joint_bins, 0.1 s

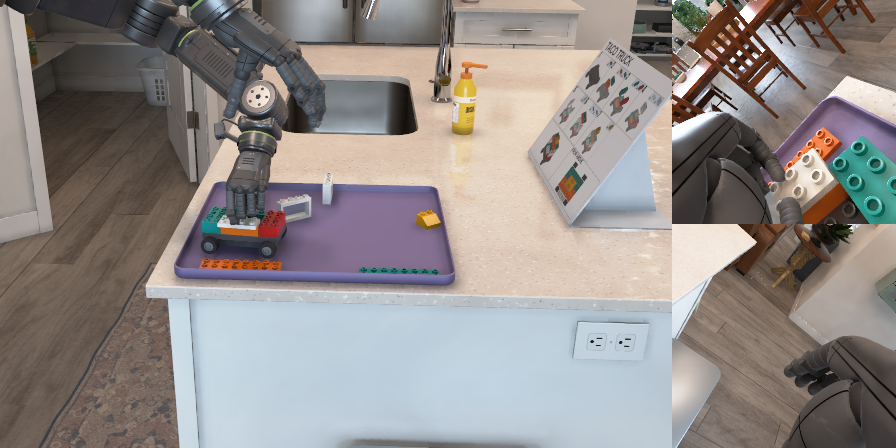R joints 120 29 -118 101 -103 61 -103, 576 -82 339, 0 0 -100, 100 0 0, 81, tips 13 -10 103, 18 89 104, 3 90 105, -11 90 102, -24 88 86. L joints 55 59 -82 88 118 -54 -85, 443 238 58, -1 -8 -100, 5 100 -8, 7, tips 15 -25 89, 15 -54 91, 6 -37 61, -8 -34 53, -18 -34 47. Torso joints 908. Base. Camera 779 -954 588, -14 91 -40, 99 15 1

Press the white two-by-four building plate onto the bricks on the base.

128 128 128 128 128 128 128 255 128 128 128 128 128 128 128 128 128 128 128 128 128 128 128 128 128 128 128 128 128 128 38 128 128 128 127 128 128 128 128 128 128 128 128 128 128 128 128 128 128 128
